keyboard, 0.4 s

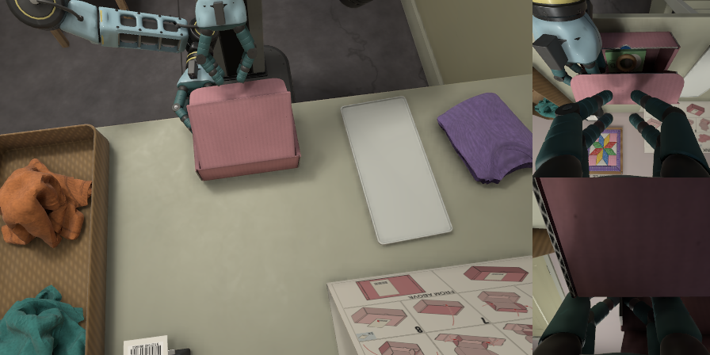R -154 623 324, 2 1 -100, 100 -10 2, 0, tips 19 -6 131, 19 6 130, -19 6 131, -19 -6 130. L -78 533 388, 7 81 -59, 99 0 11, 22, tips 19 20 131, 19 -19 131, -19 -20 131, -19 19 131. Base. Camera 1507, -2 94 33, 100 2 0

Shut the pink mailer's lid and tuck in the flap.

L> a15 r1 s22 i15 j2 x1
